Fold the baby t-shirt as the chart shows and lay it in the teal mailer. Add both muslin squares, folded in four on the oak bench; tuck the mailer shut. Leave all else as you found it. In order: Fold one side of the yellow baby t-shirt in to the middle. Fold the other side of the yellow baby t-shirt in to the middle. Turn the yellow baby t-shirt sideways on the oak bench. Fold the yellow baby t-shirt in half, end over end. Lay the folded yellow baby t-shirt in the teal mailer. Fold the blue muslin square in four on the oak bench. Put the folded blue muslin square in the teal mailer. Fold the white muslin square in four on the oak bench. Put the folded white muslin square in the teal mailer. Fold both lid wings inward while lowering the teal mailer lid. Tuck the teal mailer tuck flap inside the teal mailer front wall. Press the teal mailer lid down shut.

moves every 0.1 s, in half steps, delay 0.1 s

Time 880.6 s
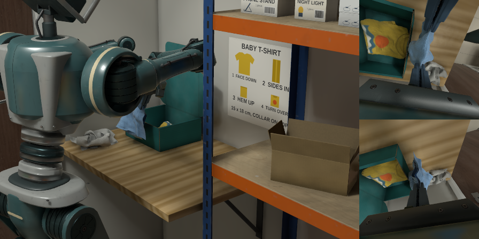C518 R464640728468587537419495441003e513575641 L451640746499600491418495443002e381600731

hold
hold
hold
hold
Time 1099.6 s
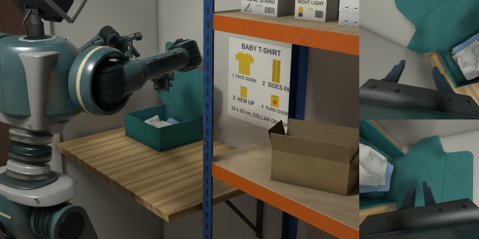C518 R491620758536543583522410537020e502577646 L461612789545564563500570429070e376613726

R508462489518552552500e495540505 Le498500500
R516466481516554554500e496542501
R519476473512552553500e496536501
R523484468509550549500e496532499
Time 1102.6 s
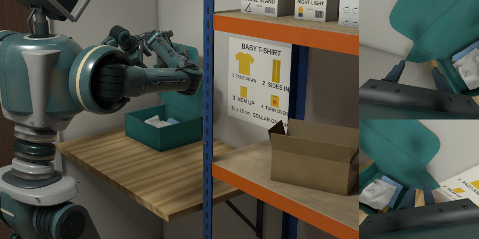C518 R513613746554567551583451475020e505593648 L478613793549564559494570429070e397620729

hold
hold
hold
hold
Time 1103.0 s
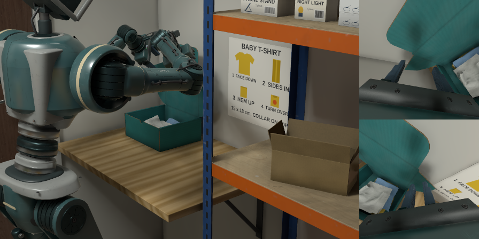C518 R514613745555567550583451474020e506593648 L480612793550563559493571429070e398621731

hold
hold
hold
hold
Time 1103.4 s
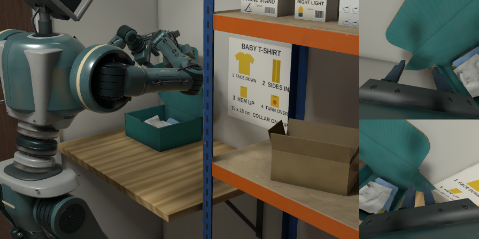C518 R514613745555567550583451474020e506593648 L480612793550564559493570429070e398621731

R504504503500500500540 L504502503
R505506505500500500540 L505504505
R506510509500500500540 L509508508
R508510512500500500536 L512510512
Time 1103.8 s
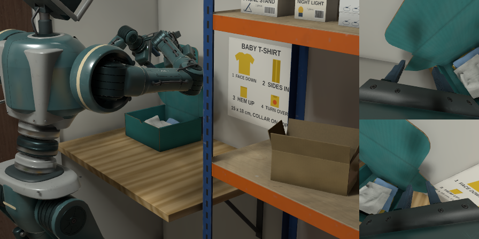C518 R515614747555567550583451474043e505593648 L481613794550564559493570429070e399620731

R510512512 L512510512
R510514510 L510510512
R508514510498498500500 L510510510
R508514510 L510512510
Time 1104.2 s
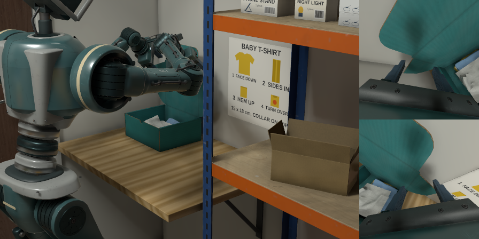C518 R517617749555567550583450475070e504594649 L484616797550564559493570429070e400619731

R508514510 L510512510
R508514510 L508512510
R508514510500500498500 L508512510
R508514510 L508514510
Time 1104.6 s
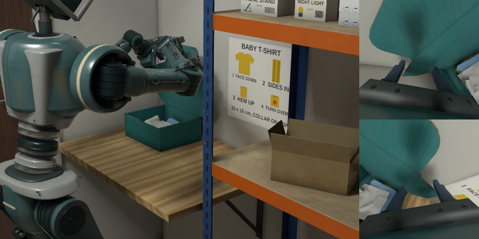C518 R519621751555567550583450475070e502595651 L486619799550564559493570429070e401618731

R509514508 L509514508
R509516508 L507514507
R507516507 L507512507
R507516507 L506514509
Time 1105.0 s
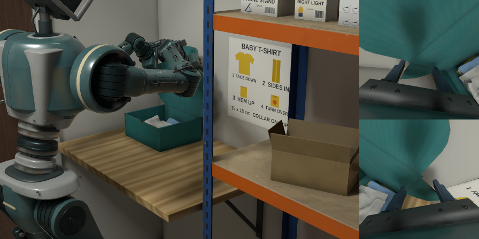C518 R521623753556566550583449475070e501596651 L487621800550564559493570429070e402617730

R507516505 L507512507
R506514503 L505510505
R502510502 L502506502
hold
